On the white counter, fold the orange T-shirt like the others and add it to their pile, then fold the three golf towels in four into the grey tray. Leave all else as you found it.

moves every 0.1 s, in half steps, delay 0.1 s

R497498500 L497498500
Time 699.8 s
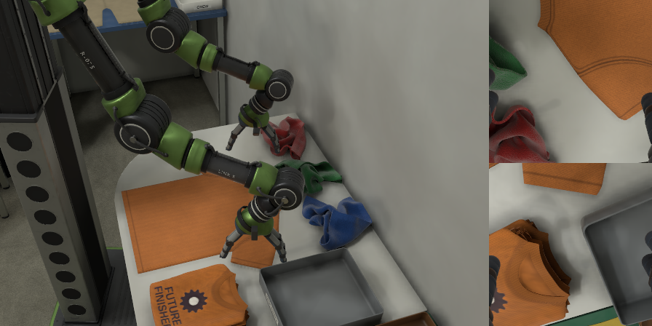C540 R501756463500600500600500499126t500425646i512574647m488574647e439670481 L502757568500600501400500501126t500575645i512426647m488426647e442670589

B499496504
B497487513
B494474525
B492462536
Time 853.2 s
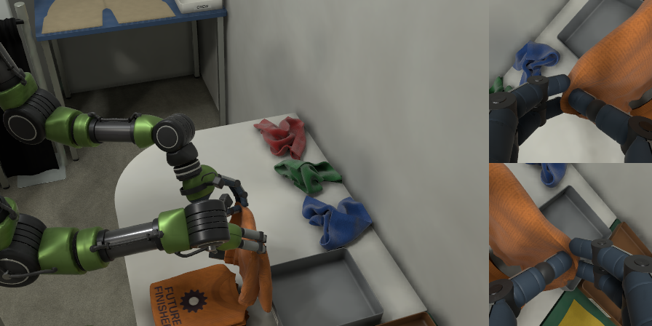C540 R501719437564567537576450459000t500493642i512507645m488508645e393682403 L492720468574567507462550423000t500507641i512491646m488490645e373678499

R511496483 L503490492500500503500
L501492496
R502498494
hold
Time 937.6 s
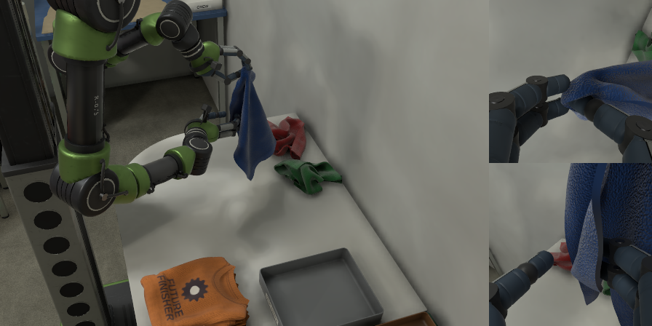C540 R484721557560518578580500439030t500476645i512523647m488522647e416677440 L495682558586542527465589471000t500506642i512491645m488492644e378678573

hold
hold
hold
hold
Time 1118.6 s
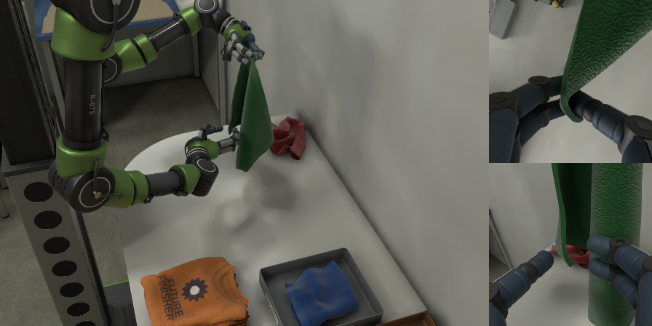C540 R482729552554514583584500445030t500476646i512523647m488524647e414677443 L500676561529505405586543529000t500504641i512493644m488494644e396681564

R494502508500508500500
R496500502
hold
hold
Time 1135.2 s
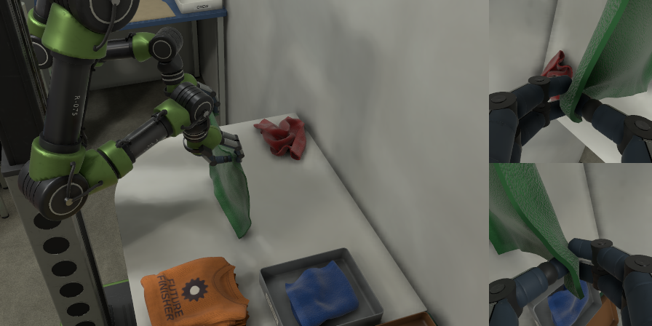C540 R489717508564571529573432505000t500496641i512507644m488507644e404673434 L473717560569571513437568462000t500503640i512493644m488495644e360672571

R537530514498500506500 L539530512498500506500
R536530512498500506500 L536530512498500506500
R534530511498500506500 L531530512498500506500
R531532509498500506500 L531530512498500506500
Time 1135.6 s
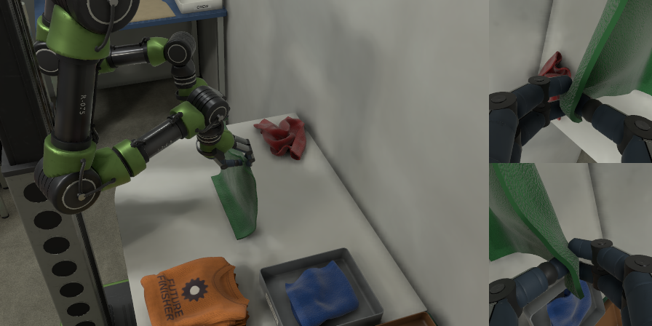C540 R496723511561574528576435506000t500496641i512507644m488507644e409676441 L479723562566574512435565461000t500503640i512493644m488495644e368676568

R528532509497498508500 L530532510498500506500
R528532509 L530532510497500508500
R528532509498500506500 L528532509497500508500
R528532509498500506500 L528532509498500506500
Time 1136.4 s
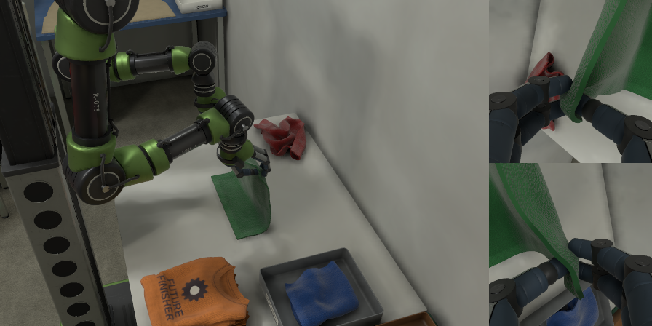C540 R505733514556579526580441508000t500496641i512507644m488507644e419679451 L489733565561579511430559460000t500503640i512493644m488495644e382679566

R524530508498500506500 L524530508498500506500
R525528507498500506500 L524528508498502506500
R524528508498500506500 L524528508498500506500
R524528508 L524528508498500506500
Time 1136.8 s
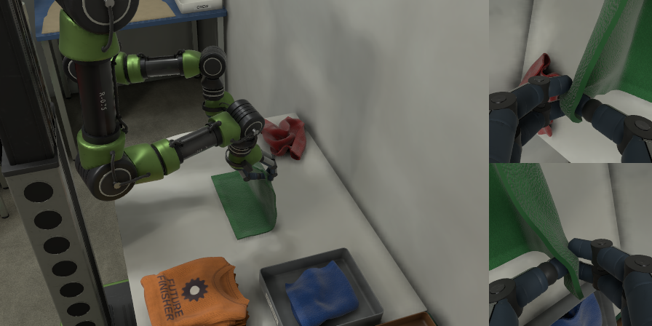C540 R510738515553581525582444508000t500496641i512507644m488507644e424680455 L493738566558581510428556459000t500503640i512493644m488495644e388680565

R524528508499500504500 L524528508498500506500
R524526508499500504500 L522526507
R522526507498498506500 L522526507499500504500
R522524507 L522526507499500504500
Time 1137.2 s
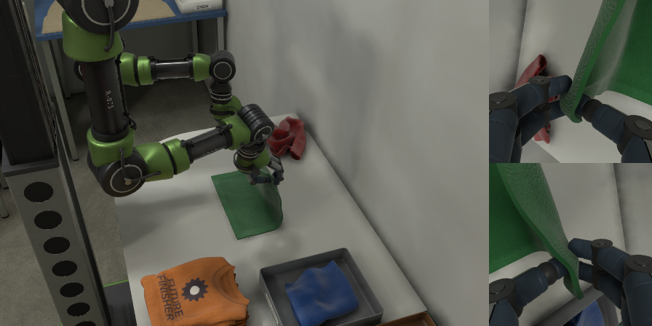C540 R514743516551583525584446509000t500496641i512507644m488507644e429681458 L498743568555583509426553459000t500503640i512493644m488495644e394681566

R521524506499500504500 L522524507499500504500
R521522506499500504500 L521522506499500504500
R518522506499500504500 L518520506498500503500
R516520505498500503500 L516520505498500503500
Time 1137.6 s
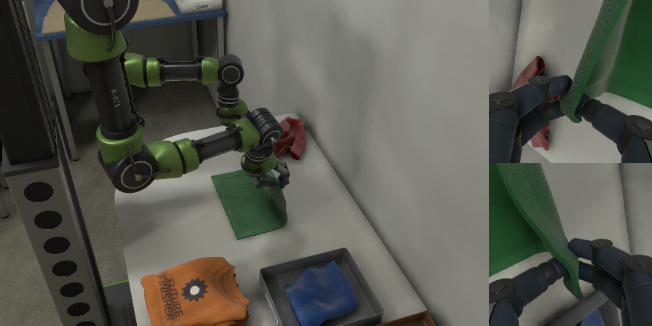C540 R518748518548585524586449510000t500496641i512507644m488507644e434681461 L502748569553584508425551459000t500503640i512493644m488495644e400681566

R514518505498500503500 L514518505498500503500
R512514504 L512514504
R510510503499500502500 L508510503500500503500
R504508501 L506508502
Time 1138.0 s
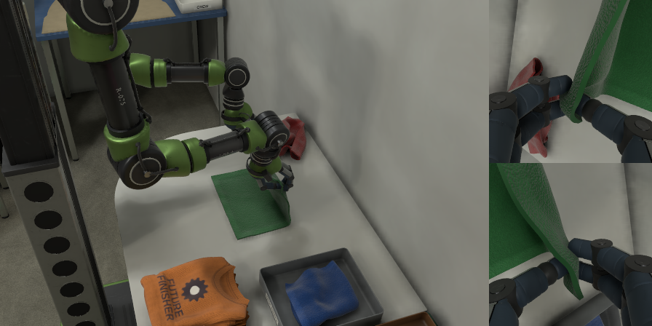C540 R521751519546586523586451510000t500496641i512507644m488507644e438681464 L505751570551585507424549458000t500503640i512493644m488495644e404681566

R503504500
L500502500499500502500
hold
hold
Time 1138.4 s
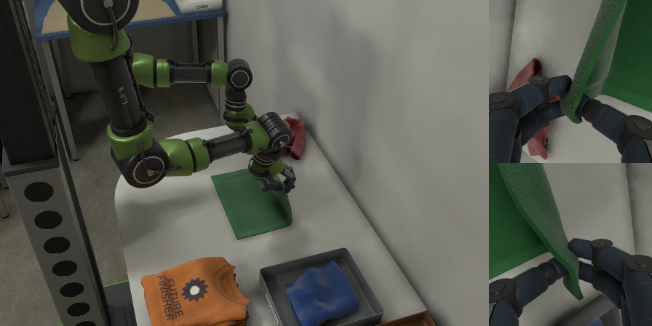C540 R522753519546586523587451510000t500496641i512507644m488507644e439680465 L506752570551586507423549458000t500503640i512493644m488495644e406681566

hold
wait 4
R494498498 L497500498501500498500
R490500497 L492500497
R482502494501500498500 L482502494502500497500
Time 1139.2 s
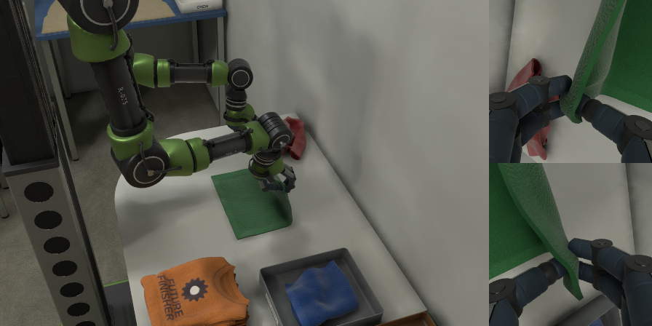C540 R522753519546586523587451510000t500496641i512507644m488507644e439680465 L506753570550586507423548458000t500503640i512493644m488495644e406680566

R477506490501500496500 L475504490
R470508487 L467508487504500495500
R465512486500500493500 L465510486502500494500
R463512486500500493500 L461514485503500492500
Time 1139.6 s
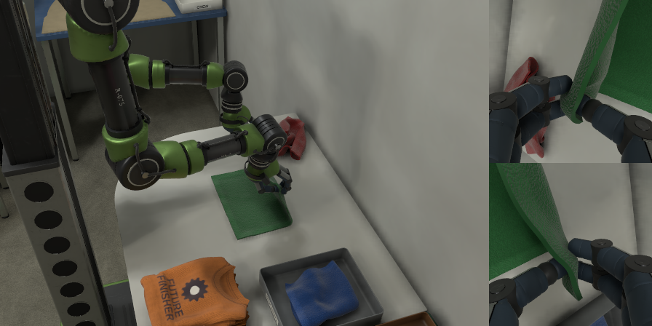C540 R519754518547585523586450510000t500496641i512507644m488507644e435681463 L503753569552585508424550459000t500503640i512493644m488495644e402681566

R461516485500500493500 L461516485503498492500
R461518485502502491500 L459518484503498492500
R462520484502502491500 L459520484502498494500
R461524482 L459524484502500494500
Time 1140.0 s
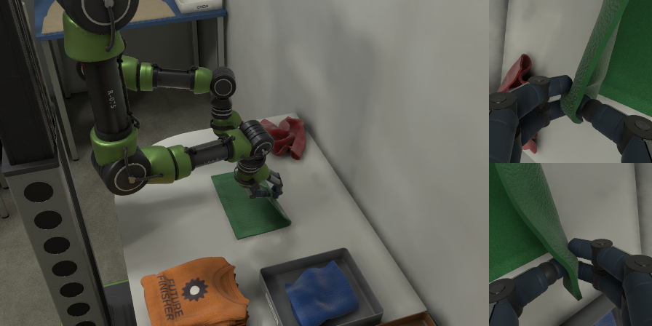C540 R514756516550584523584447510000t500496641i512507644m488507644e429681459 L497756567555583510426554460000t500503640i512493644m488495644e395681566

R462526484502500494500 L458526485502500494500
R461528485503500492500 L460528487503500492500
R461530485503500492500 L461530485503500492500
R464532485503500492500 L463534486503500492500
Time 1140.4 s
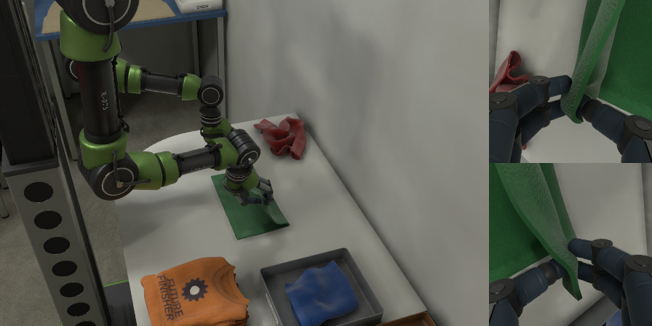C540 R507760513554581524582443509000t500496641i512507644m488507644e423680455 L490760565558581511428557460000t500503640i512493644m488495644e388680566

R464536485503500492500 L464534488500500493500
R465538486503500492500 L464538488500500493500
R467540487503500492500 L467540487500500493500
R470540490502500494500 L469542488503500492500
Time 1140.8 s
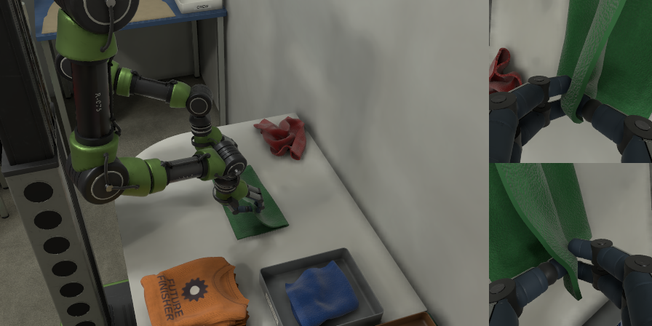C540 R502765511557578525580440508000t500496641i512507644m488507644e419679451 L485765563561578512430560461000t500503640i512493644m488495644e382679567

R470542490500500493500 L470544490502500494500
R475542490502500494500 L476540492502500494500
R479538491502500494500 L480538493502500494500
R485530493 L485530493
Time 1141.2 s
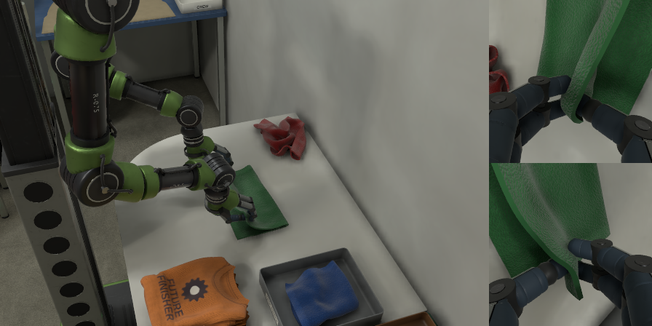C540 R497773509560576526577436507000t500496641i512507644m488507644e417679449 L480773561564575513433564461000t500503640i512493644m488495644e380679568

R488520496 L488520496
R493512500501500498500 L494510498
L496506499
hold
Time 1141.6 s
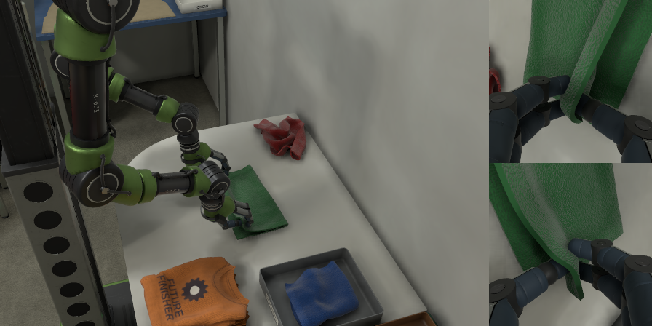C540 R495777508562574526576435507000t500496641i512507644m488507644e417679448 L478777560566574514434565462000t500503640i512493644m488495644e380679568

hold
hold
hold
R503492500 L503492500
R504486501499500502500 L508484503
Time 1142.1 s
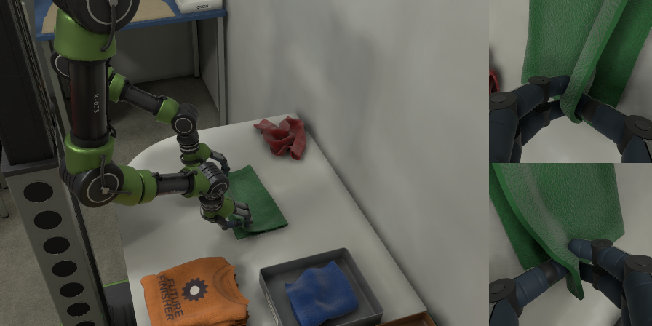C540 R495778509562574527576435506000t500496641i512507644m488507644e417679448 L478778560566574514434565462000t500503640i512493644m488495644e380679568

R510474503 L516472505499500502500
R515464507498500503500 L522464507499500504500
R523454510498500506500 L531454509498500506500
R527448511497500508500 L537450511498500506500
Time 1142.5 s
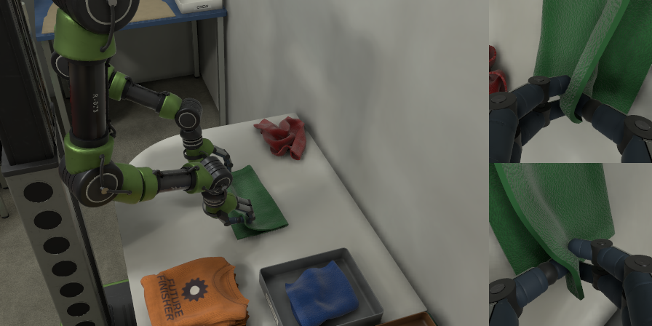C540 R497773509561575526576436507000t500496641i512507644m488507644e417679449 L480773561565575513433564462000t500503640i512493644m488495644e380679568

R531448512497500508500 L541448512497500508500
R533450513497500508500 L543450513497500508500
R533454513497500508500 L545454514498500509500
R536458512498500506500 L546456515500500507500
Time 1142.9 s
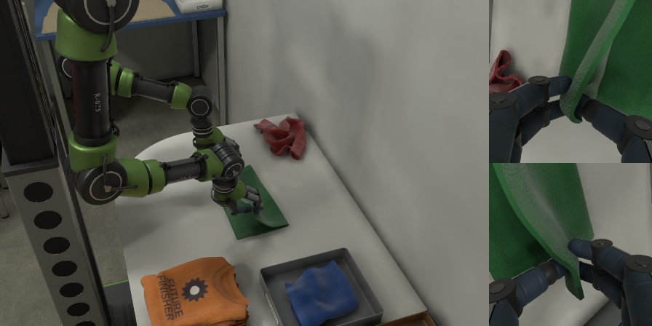C540 R501766511558578525579439508000t500496641i512507644m488507644e419679451 L486766563562578512431561461000t500503640i512493644m488495644e384680566

R539460515498500506500 L545460517500500507500
R540464513497500508500 L548462517497500508500
R542466515497500508500 L546468515497500508500
R540472513497500508500 L546472515497500508500
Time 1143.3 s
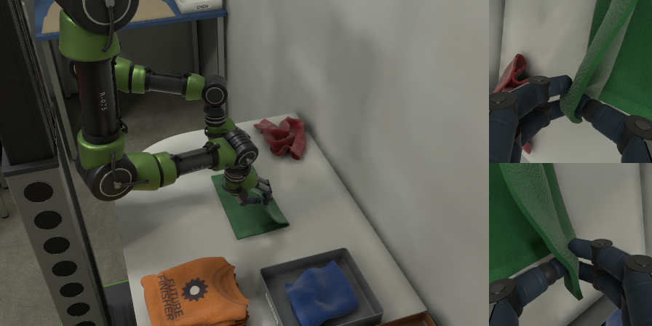C540 R508759513554581524582443509000t500496641i512507644m488507644e423680455 L495759565558581511428557460000t500503640i512493644m488495644e391680566

R539476515498500506500 L546478515498500506500
R535480514498498506500 L546480515498500506500
R533484513498500506500 L542484515498500506500
R531486512498500506500 L540486513498500506500
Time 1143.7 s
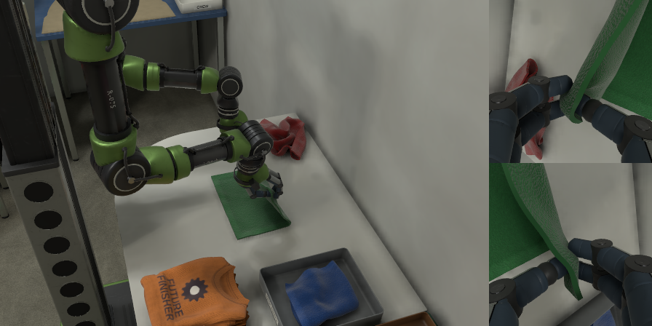C540 R514755515551583523584446510000t500496641i512507644m488507644e429681459 L502755568555583510426554460000t500503640i512493644m488495644e400681566

R529490512498500506500 L539488512499500504500
R523492510 L534492511499500504500
R518494509 L525494510499500504500
R512496504500500503500 L518496506
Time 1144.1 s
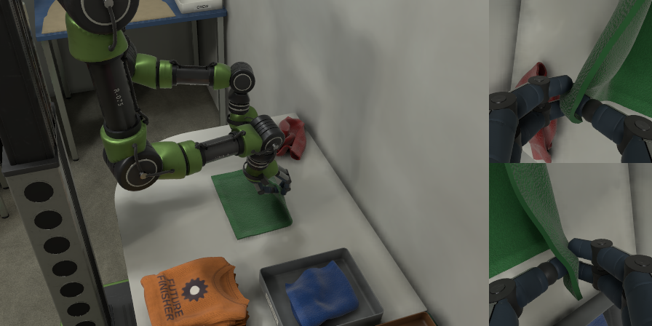C540 R520754517548585522585449510000t500496641i512507644m488507644e435681462 L509754570552585509424551459000t500503640i512493644m488495644e408680566

hold
hold
hold
R497500500
hold
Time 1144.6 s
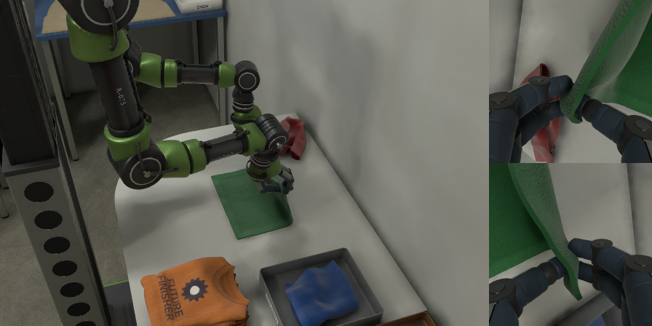C540 R521753518547585522586450510000t500496641i512507644m488507644e437681464 L511753571551585509424550459000t500503640i512493644m488495644e411680567

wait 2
R494500498 L496500499
R491500495 L490502497
R484504495500500497500 L482504494501500498500
R478506493501500496500 L475506490501500496500
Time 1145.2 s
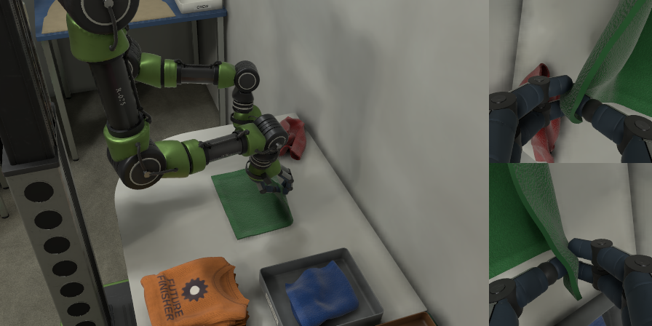C540 R521754518547585522586450510000t500496641i512507644m488507644e437681463 L511754571551585509424550459000t500503640i512493644m488495644e411680567

R470512490502500494500 L469510488502500494500
R465514486502500494500 L463514486502500494500
R463518486502500494500 L460518487502500494500
R463520486502500494500 L457520487502500494500
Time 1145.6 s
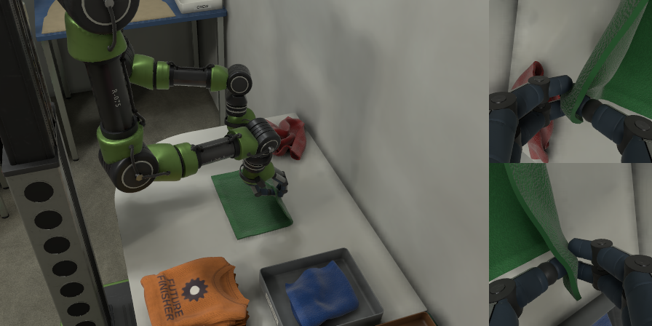C540 R517755517549584523585448510000t500496641i512507644m488507644e432681461 L507755569553584510425552460000t500503640i512493644m488495644e406681566

R461522485502500494500 L459522488502500494500
R461524485502500494500 L458524485502500494500
R461526485503500492500 L458526485500500493500
R459528484502500491500 L457530484502500491500
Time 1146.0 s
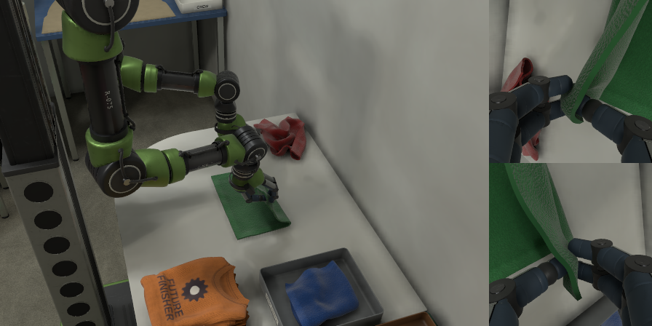C540 R511759515552582523583445509000t500496641i512507644m488507644e427681457 L501758567556582511427555460000t500503640i512493644m488495644e398681566

R459530484502500491500 L457532487502498491500
R461534485503500492500 L459534488503498492500
R463536486503500492500 L460536487503500492500
R464540488503500492500 L463540486503500492500
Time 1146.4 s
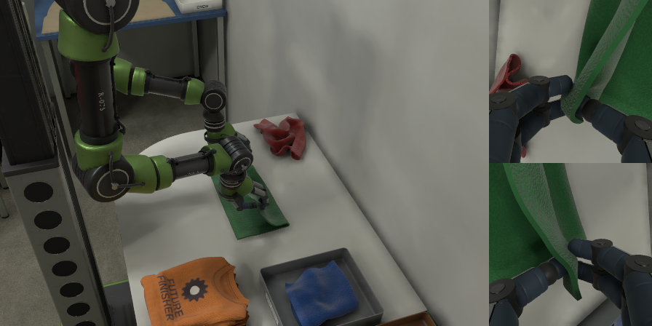C540 R504764512556579524580441509000t500496641i512507644m488507644e421680453 L493764565560579512430559460000t500503640i512493644m488495644e391680566

R467544487503500492500 L464542488502500491500
R469546488503500492500 L466544489502500491500
R473544489502500494500 L467544490
R475542490502500494500 L473542492502500494500
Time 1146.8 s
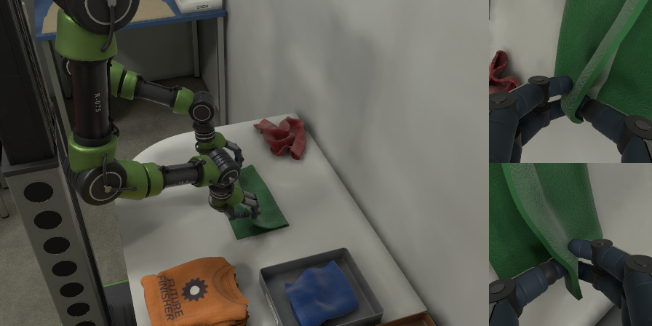C540 R499771510559576526578437507000t500496641i512507644m488507644e418679450 L488771563563576513433563461000t500503640i512493644m488495644e386680566

R480532493 L479534494
R486524495501500496500 L484526495
hold
R496506499
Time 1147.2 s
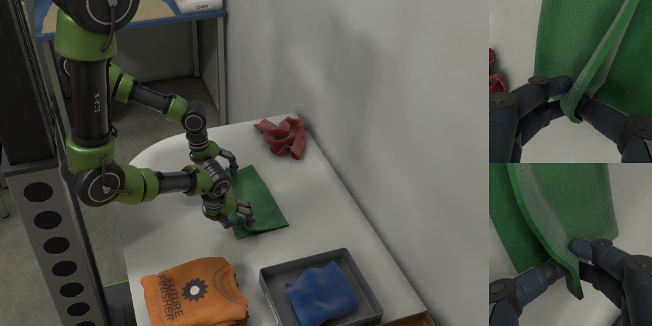C540 R496777509561575526576435507000t500496641i512507644m488507644e418679449 L484777562565574514434565462000t500503640i512493644m488495644e385680567

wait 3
Rt500518490i500484493m500485493 Lt500484491i500515493m500514493
Rt500516491i500485493m500486493 Lt500487493i500513494m500512494
Rt500514492i500487494m500488494 L500500500501500498500t500489494i500511495m500510495
Rt500505498i500494498m500495498 Lt500497500i500505499m500503499
Rt500492503i500505502m500505502 L498498499t500509504i500495502m500494502
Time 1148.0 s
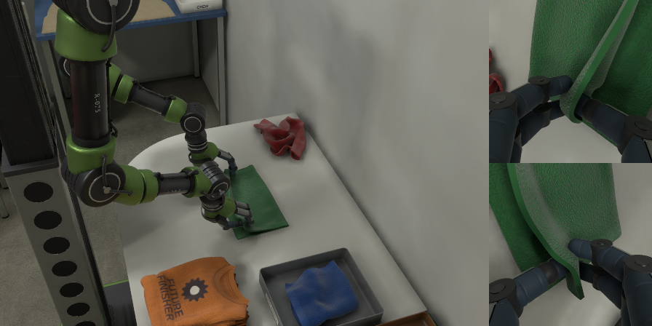C540 R496778509562574526575435507000t500496641i512507644m488507644e418679449 L484778562566574514434565462000t500503641i512493644m488495644e385680567

R498498499t500488504i500508502m500508502 Lt500513504i500492502m500491502
Rt500487504i500509502m500509502 Lt500514504i500492501m500491501
Rt500492502i500506501m500506501 Lm500494501
Rt500498501i500502501m500502501 Lt500503501m500498500
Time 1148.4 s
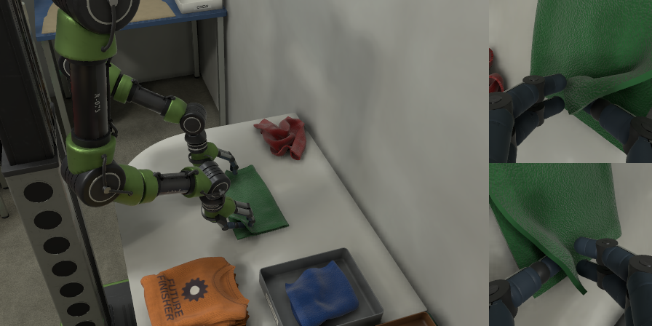C540 R496778509562574526575435507011t500485645i512513646m488513646e418679449 L484778562566574514435565462011t500514645i512487646m488487646e385680567

Li500500501
Rt500498500i500502500m500502500 Lt500503500i500498500m500498500
Rt500498500 L496498499i500498500
R497496500t500497500i500503500m500503500 Lt500505500i500497500m500497500
R494496498 L492496497
R488494496 L486496495
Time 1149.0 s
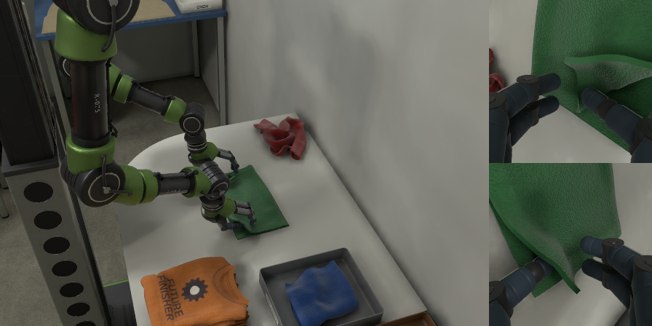C540 R496778509562574526575435507019t500481646i512517647m488517647e418679449 L483778562566574514435565462019t500519645i512483647m488483647e385680567

R480494493 L476494492t500502501
R470492490 L466492489
R461492488 L457490487
R460490487 L453488486t500499500
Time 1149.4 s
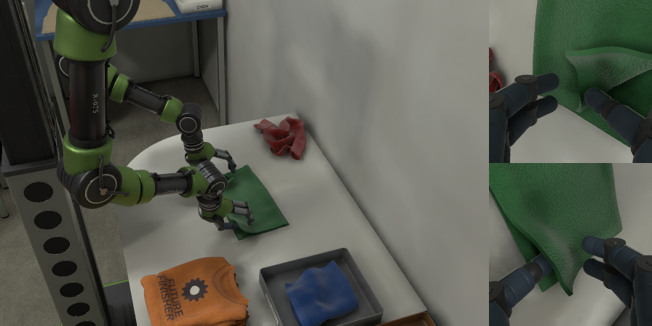C540 R493777508562574526575435507022t500480646i512518647m488519647e416678447 L480777561566574514434565462024t500522646i512481647m488481646e382679568

R461488488 L454488485
R466484489499500502500 L457486487499500502500t500498500
R469482491500500503500 L459482491
R470478492499500504500 L461478495498500503500
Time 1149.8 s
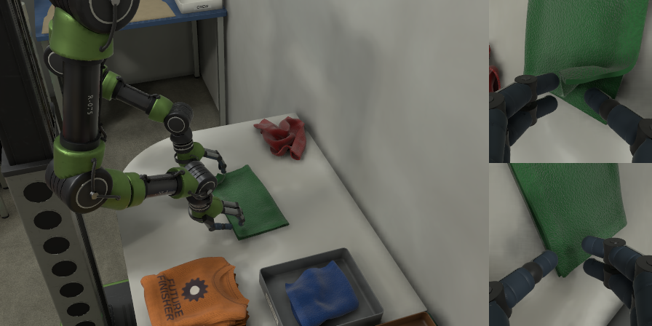C540 R487775506562574526575435507022t500480646i512519647m488519647e413677442 L473775558566574514434565462023t500521646i512481647m488481646e375678570

R471476495 L458476498
R471474495 L460474500498500503500
R475472496500500503500 L462472504
R480478497 L470478502500500503500
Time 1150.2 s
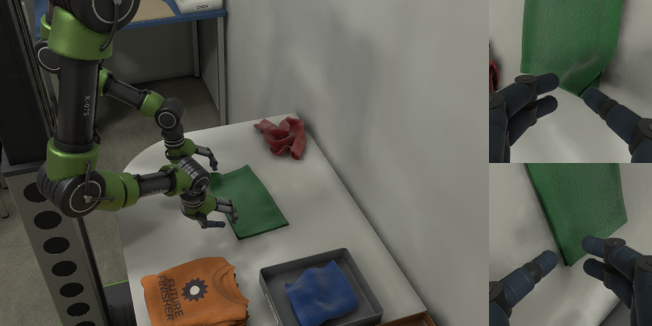C540 R482771505560575526577436507022t500480646i512519647m488519647e410675437 L466771558564575513433564461022t500520646i512481647m488481646e368675572

R488486499499500502500 L483486502
hold
hold
hold
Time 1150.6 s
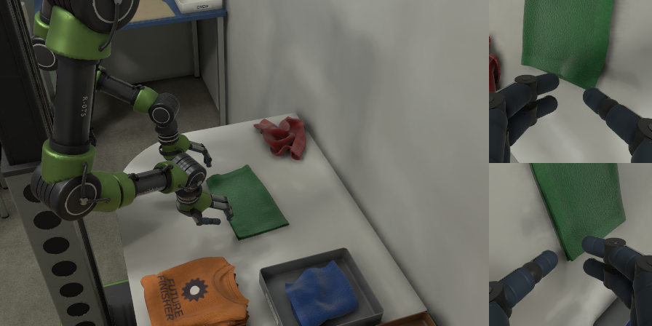C540 R479769505560576525577437507022t500480646i512519647m488519647e409674435 L462769558564576513433563462022t500520646i512481647m488481646e364674573

hold
hold
R500500500
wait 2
R502500501500502503500i500501500m500501500 L500498503
R504498505502504504500t500498500i500503500m500503500 L501496508
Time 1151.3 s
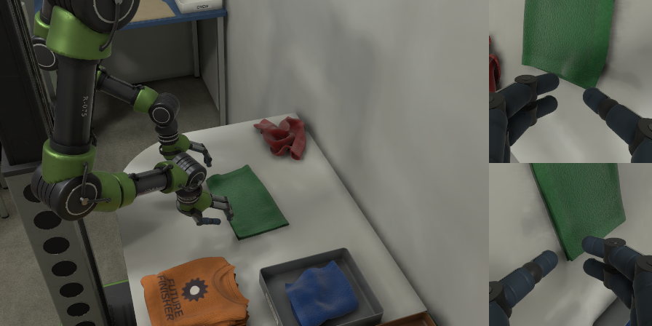C540 R479769505560576525577437507022t500480646i512519647m488519647e409674435 L462768558563576513433563462022t500520646i512481647m488481646e364674573

R505494509504510508500 L502490517
R507492513506516512500t500497500i500503500m500503500 L505486524
R508490519508522516500t500497500i500503500m500503500 L507482533501502498500
R513490523508526519500t500496500i500503500m500503500 L510478540503502500500
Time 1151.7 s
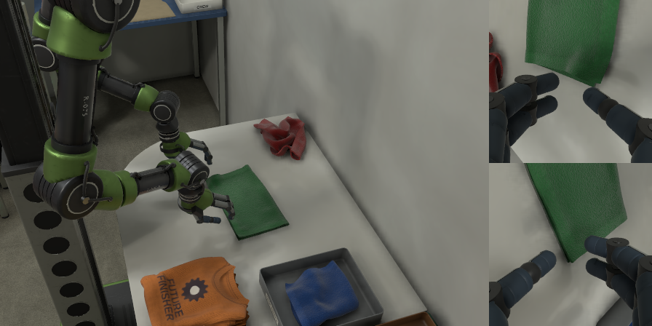C540 R480768506558578524580440503026t500478646i512521647m488521647e410675436 L463767561563576513433563462022t500520646i512481647m488481646e364674571

R515490527509530522500t500495500i500505500m500505500 L512474547
R515490529509532525500t500497500i500503500m500503500 L515470549503502500500
R516490532510534526500t500495500i500506500m500505500 L515470552504502498500
R517492533510534526500t500497500i500503500 L517468553
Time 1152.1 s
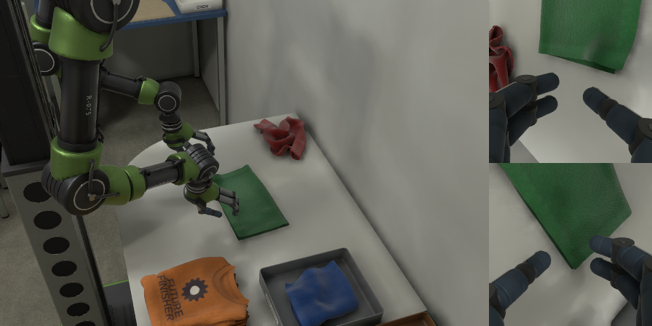C540 R482767510552583519585450486036t500473646i512526647m488526647e412677441 L465763568564576513432563463022t500520646i512481647m488481646e363674565

R517494533512534527500t500494500i500506500m500506500 L517468553504500498500
R520496533512536527500t500497500i500503500m500503500 L519466555504500498500
R518498532512536527500t500494500i500507500m500507500 L519466555506502499500
R519498535510536526500t500497500i500503500m500503500 L521466554
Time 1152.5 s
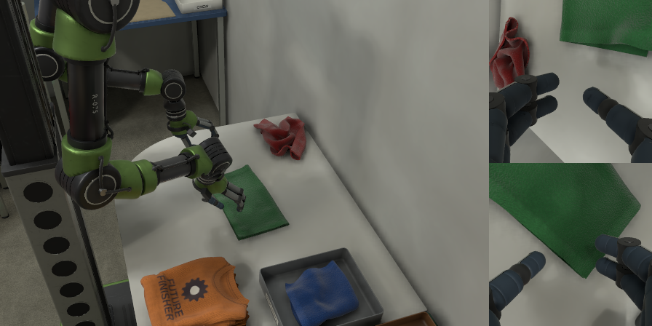C540 R485766515542589515587465466046t500468646i512531647m488531647e417679447 L468758577565575514433565465022t500520646i512481647m488481646e365674559

R519498537508536526500t500493500i500507500m500507500 L521466554
R520500540506538525500t500497500i500503500m500503500 L521466554504502498500t500501500i500498500m500498500
R521504544502540524500t500494500i500506500m500506500 L521466554505506496500
R522508547500542523500t500497500m500504500 L521466554508510496500t500503500i500497500m500497500
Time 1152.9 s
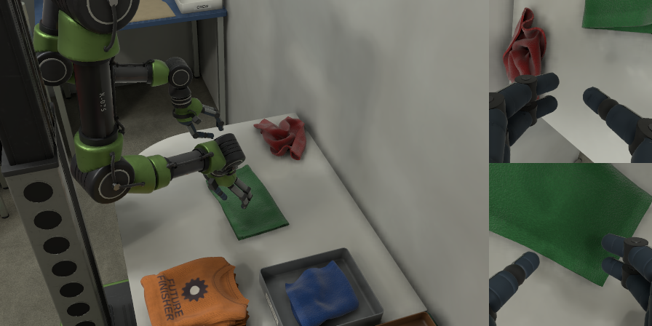C540 R488766520533594513583478449056t500463646i512536647m488536647e423680453 L471753584565575515432565466022t500520646i512481647m488481646e369675555

R524512551497542523500t500494500i500506500m500506500 L523464553508514496500i500498500
R525514552497542523500t500496500m500504500 L524464554508514496500t500503500i500497500m500498500
R524518551497542523500t500494500i500506500m500506500 L526464555506516495500i500498500m500498500
R523522548497542523500m500504500 L527464554506516495500t500502500i500497500m500497500
